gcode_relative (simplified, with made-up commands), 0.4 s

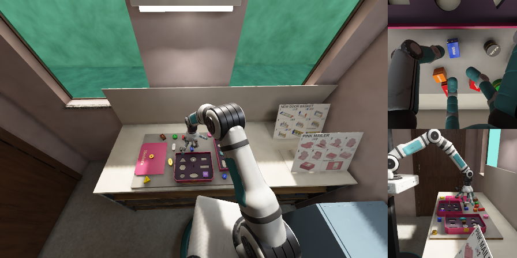R 567 326 102, 0 0 -100, 66 75 0, 47, tips 0 -32 147, 112 -36 129, 18 25 147, -18 26 147, -112 -36 130. Base. Camera 19 204 921, 64 13 -76, 20 -98 0

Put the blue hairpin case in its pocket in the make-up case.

G91 G1 X0.1 Y-0.5 Z-0.2 A-0.1 B0.1 C-2.1 S47.2
